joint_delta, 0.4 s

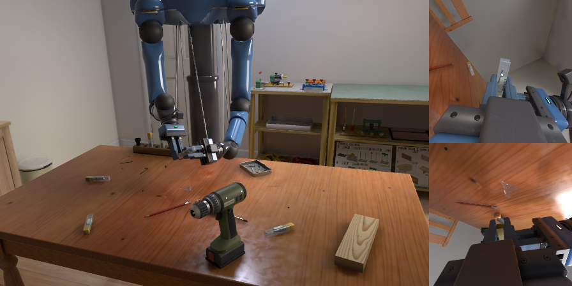R joints -18 11 103 6 -79 147, 588 -28 884, 51 28 -81, -71 66 -22, 16. L joints -9 6 71 126 -43 -68, 610 10 905, 71 -67 22, -50 -26 82, 16. Torso joints 656. Base. Camera 1843 217 1367, -94 -8 -32, -7 100 -3

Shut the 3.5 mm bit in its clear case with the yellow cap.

R501502498503495502515 L500501498505499497484
